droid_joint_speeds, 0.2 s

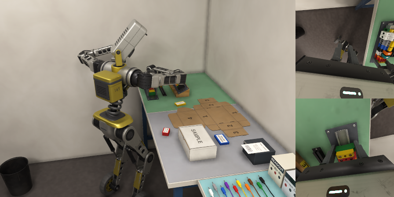R joints 79 17 -90 104 -101 90 38, 366 -1 30, 0 0 -100, -76 65 0, 55. L joints 89 79 -70 130 103 -105 -95, 309 303 174, 0 0 -100, 55 -84 0, 21. Torso joints 396. Base. Camera -1045 -1226 896, 67 60 -44, 66 -75 -4

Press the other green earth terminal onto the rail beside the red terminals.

[0.00, 0.00, 0.00, 0.01, -0.01, 0.00, 0.01, 0.59, 0.00, -0.03, 0.00, -0.01, -0.01, 0.00, 0.04, 0.81, 0.001, 0.000, 0.000, 0.00]
